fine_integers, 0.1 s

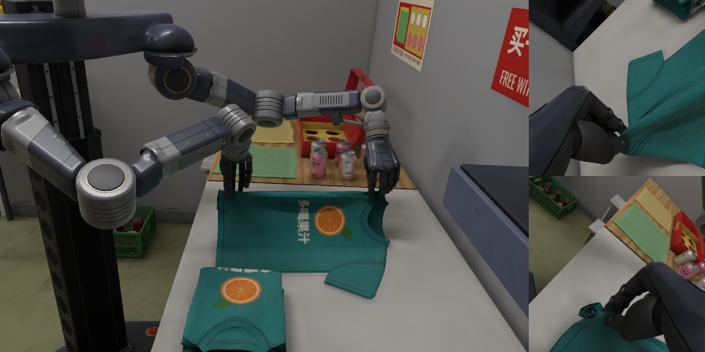R 262 239 930, 0 0 -100, -70 71 0, 0, tips 15 35 125, 22 49 125, 7 51 126, -13 47 121, -28 49 110. L 525 494 929, 4 4 -100, -70 72 0, 0, tips 15 -36 125, 21 -52 126, 2 -49 126, -12 -47 122, -28 -49 110. Base. Camera 958 -424 1420, -60 68 -42, 74 67 4
26153,23897,93017,-11926,29052,-68,0,1518,3550,12490,2200,4930,12537,726,5084,12630,-1261,4714,12133,-2784,4861,10953,52505,49398,92907,-11643,28669,322,0,1524,-3614,12516,2106,-5230,12624,159,-4940,12588,-1242,-4665,12196,-2801,-4916,10951,0,0,0

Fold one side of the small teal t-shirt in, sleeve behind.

27006,22989,94357,-11935,29041,-63,0,2029,7669,10215,1779,2639,11339,471,3711,11867,-1249,4763,12109,-2775,4857,10953,53459,48452,94296,-11628,28666,318,0,2050,-7897,10159,1846,-2591,11284,563,-3694,11853,-1239,-4655,12194,-2712,-4998,10946,-8,-12,0
